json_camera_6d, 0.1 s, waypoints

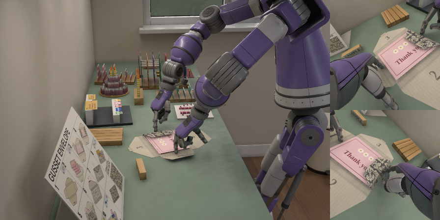R 7 50 1746, 28 86 42, -83 44 -34, 0, tips 33 78 94, 34 112 120, 5 40 64, -10 38 59. L 93 135 1543, 24 81 53, 94 -33 7, 70, tips 15 12 123, 16 -102 124, 6 -44 74, -10 -40 66. Base. Camera 730, -1 -93 -37
{"right": {"position": [0.007, 0.050, 1.746], "rotation": [0.478, 0.258, -0.839, -0.833, 0.435, -0.340], "gripper": 0.000, "thumb": [0.033, 0.078, 0.094], "index": [0.034, 0.112, 0.120], "middle": [0.005, 0.040, 0.064], "ring": [-0.010, 0.038, 0.059]}, "left": {"position": [0.093, 0.135, 1.543], "rotation": [-0.231, -0.485, 0.843, 0.943, -0.326, 0.071], "gripper": 0.070, "thumb": [0.015, 0.012, 0.123], "index": [0.016, -0.102, 0.124], "middle": [0.006, -0.044, 0.074], "ring": [-0.010, -0.040, 0.066]}, "base": [0.000, 0.000, 0.000]}

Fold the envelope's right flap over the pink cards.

{"right": {"position": [0.005, 0.053, 1.748], "rotation": [0.480, 0.258, -0.838, -0.832, 0.438, -0.341], "gripper": 0.000, "thumb": [0.033, 0.078, 0.095], "index": [0.032, 0.111, 0.121], "middle": [0.005, 0.040, 0.064], "ring": [-0.010, 0.037, 0.059]}, "left": {"position": [0.098, 0.140, 1.546], "rotation": [-0.236, -0.484, 0.843, 0.931, -0.360, 0.054], "gripper": 0.069, "thumb": [0.015, 0.012, 0.123], "index": [0.019, -0.098, 0.126], "middle": [0.006, -0.043, 0.074], "ring": [-0.010, -0.040, 0.066]}, "base": [0.000, 0.000, 0.000]}
